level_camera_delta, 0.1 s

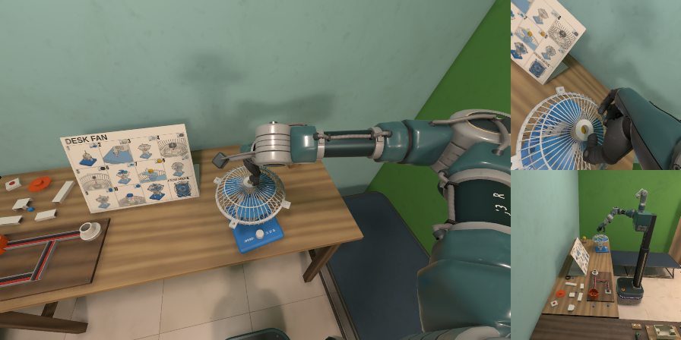R -17 456 382, -2 100 0, -32 -1 95, 22, tips 17 22 107, 16 75 108, 6 43 74, -10 40 66, -22 40 59. Base. Camera 726, 0 75 66, 100 0 0

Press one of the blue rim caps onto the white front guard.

R494485496509472502497t500501500i500496500m500500499r500500500l500500500 B500500500
